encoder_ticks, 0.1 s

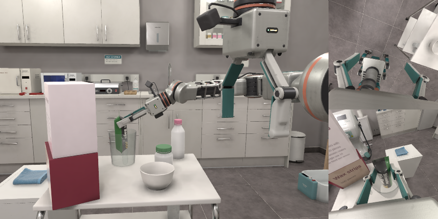R joints -27 87 34 97 68 -33 40, 673 -686 177, 87 -14 -47, -15 -99 1, 46. L joints 129 1 -91 80 -100 115 -138, 492 -61 286, 0 0 -100, 0 -100 0, 144. Torso joints 202. Camera 718 307 376, -21 -97 -15, -98 21 0
1736,3040,2440,3156,2820,1672,2502,46,3516,2059,1012,2961,912,3362,476,144,202

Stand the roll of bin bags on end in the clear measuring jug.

1720,3048,2402,3150,2753,1725,2547,40,3515,2060,1012,2961,912,3362,476,144,202
